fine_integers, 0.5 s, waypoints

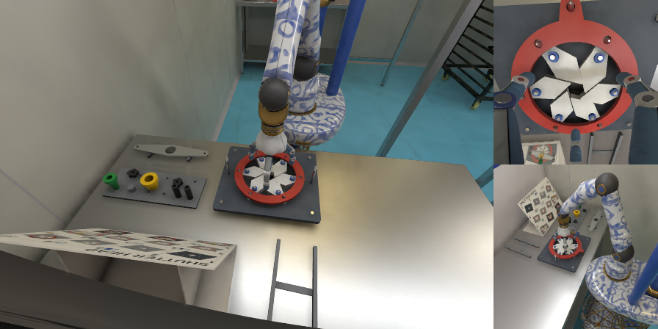R 436 -78 91, 1 2 -100, 53 85 2, 135, tips 0 -76 147, 65 38 146, -65 38 146. Base. Camera 920 -62 620, -67 -12 -73, -17 99 -1
43567,-7779,9070,8626,30190,343,13471,0,-7555,14665,6516,3764,14646,-6526,3751,14635,0,0,0

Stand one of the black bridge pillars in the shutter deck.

45096,-11494,12319,9505,29917,347,10455,0,-6242,14671,5079,2922,14660,-4991,2908,14649,-4,11,-3
